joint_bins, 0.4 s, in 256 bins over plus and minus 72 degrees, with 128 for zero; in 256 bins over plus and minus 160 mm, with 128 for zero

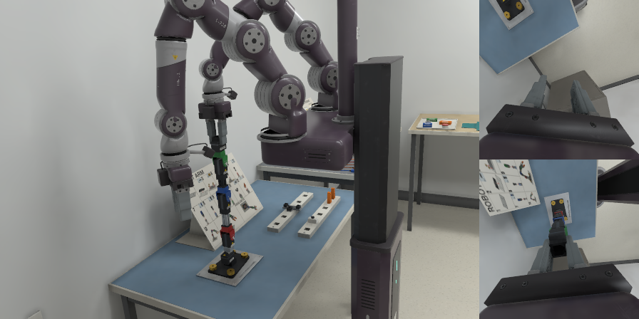R joints -45 32 -2 112 0 38 -45, 333 87 463, 0 -1 -100, -100 0 0, 28. L joints 52 31 9 132 2 9 -3, 235 413 372, 0 -1 -100, -78 62 -1, 48. Torso joints 901. Base. Camera -364 1106 762, 50 -82 -29, -86 -50 -8

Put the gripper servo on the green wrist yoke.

128 130 129 128 128 125 128 23 128 128 128 128 128 128 128 131 128 128 128 128
